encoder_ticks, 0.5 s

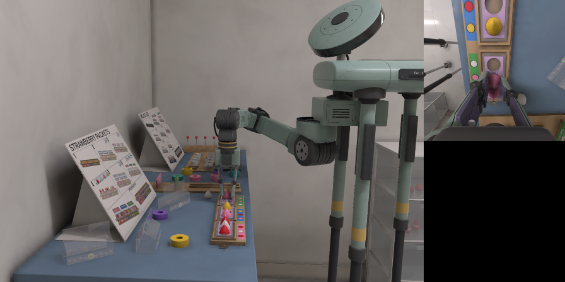R joints 63 98 -73 139 109 -95 -12, 524 43 50, -1 0 -100, 100 0 -1, 23. Torso joints 593. Base. Camera 491 1388 447, 6 -98 -16, -100 -7 1
2761,3168,1220,3626,3287,968,1912,23,593,0,0,2048

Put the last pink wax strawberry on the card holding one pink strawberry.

2763,3162,1210,3631,3275,972,1913,33,593,0,0,2048
